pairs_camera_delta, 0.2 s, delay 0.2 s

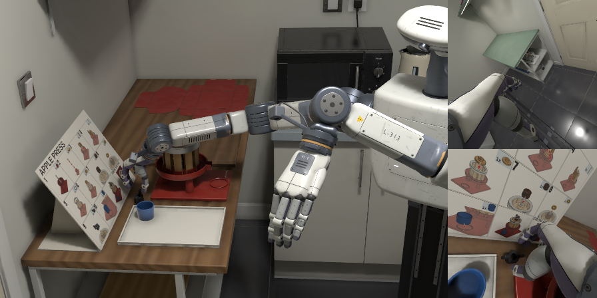R -281 121 1970, 4 89 46, -82 -24 52, 44, tips 15 17 125, 24 77 125, 6 77 125, -10 40 66, -22 39 60. L 126 135 1128, 4 89 46, 59 -39 71, 96, tips 15 12 123, 21 -106 124, 4 -106 125, -13 -107 122, -28 -104 102. Base. Camera 1059, -4 -89 -46

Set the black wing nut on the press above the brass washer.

R: position x=+1 y=+24 z=+14 rotation rx=+0.0 ry=+0.0 rz=+0.0 grip=-1 thumb thumb_x=+0 thumb_y=+0 thumb_z=+0 index index_x=+0 index_y=+0 index_z=+0 middle middle_x=+0 middle_y=+0 middle_z=+0 ring ring_x=+0 ring_y=+0 ring_z=+0 little little_x=+1 little_y=+0 little_z=+0 | L: position x=+0 y=+0 z=+0 | base forward=+0 left=+0 turn_left=+0.0
